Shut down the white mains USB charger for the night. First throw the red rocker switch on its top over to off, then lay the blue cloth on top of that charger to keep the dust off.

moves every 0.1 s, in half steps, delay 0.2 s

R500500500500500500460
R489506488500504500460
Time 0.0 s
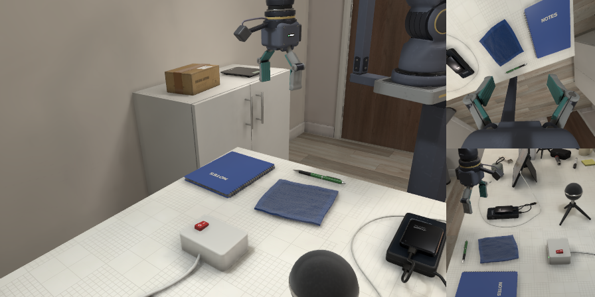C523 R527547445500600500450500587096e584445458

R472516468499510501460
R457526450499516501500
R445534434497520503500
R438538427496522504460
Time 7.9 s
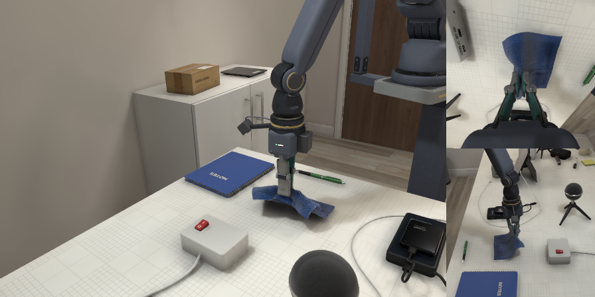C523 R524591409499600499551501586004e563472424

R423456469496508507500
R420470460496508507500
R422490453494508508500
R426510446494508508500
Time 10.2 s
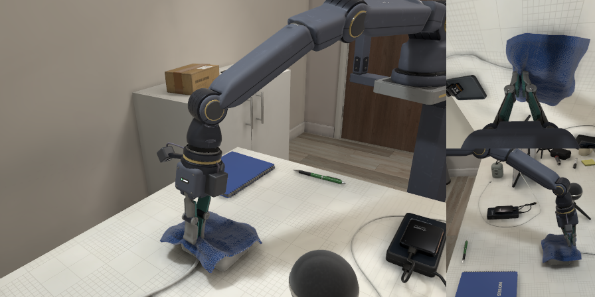C523 R480595378483598489563519576004e550512417

hold
hold
hold
hold
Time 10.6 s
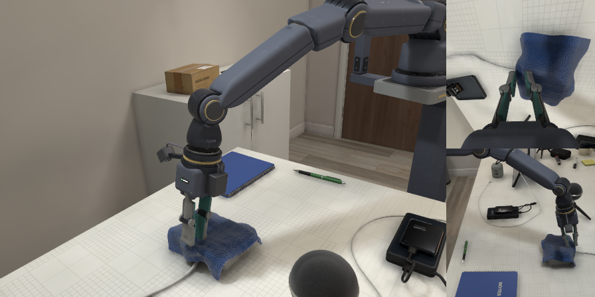C523 R480595378483598489563519576021e550512417

R500500500500500500518
R500488500
R500472500500500500540
R503450503500500500540
R507426504500500500540
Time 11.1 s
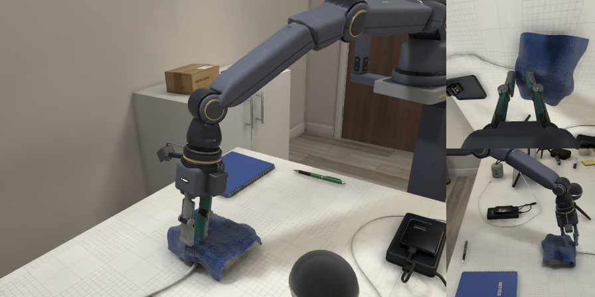C523 R480594378483598489563519575022e551511417

R513414507500500500540
R520416512500500500540
R522428515500500500540
R522442515501500499540
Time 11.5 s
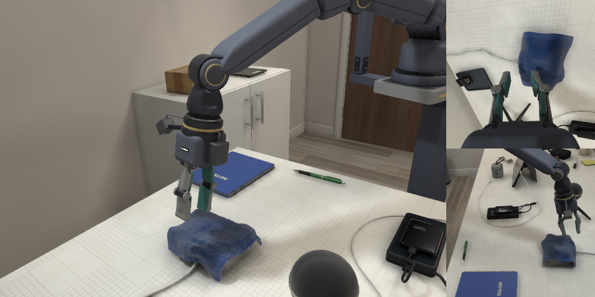C523 R481579379483598489563520575044e553498418

R518464510501500499534
R508486506
hold
hold
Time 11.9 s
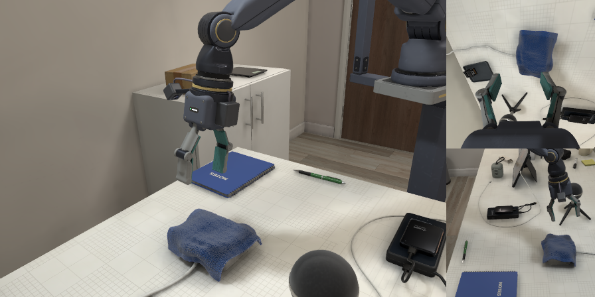C523 R486567382483598489563520575075e558484419

hold
hold
hold
hold
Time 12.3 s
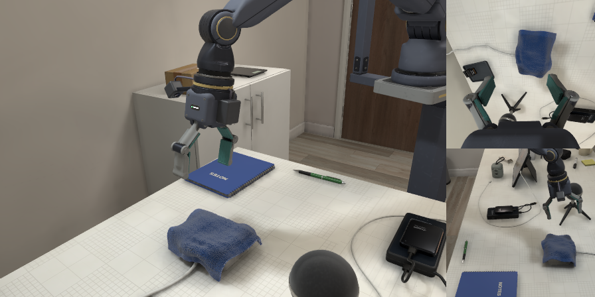C523 R486566382483598489563519575095e558484420

hold
hold
hold
hold
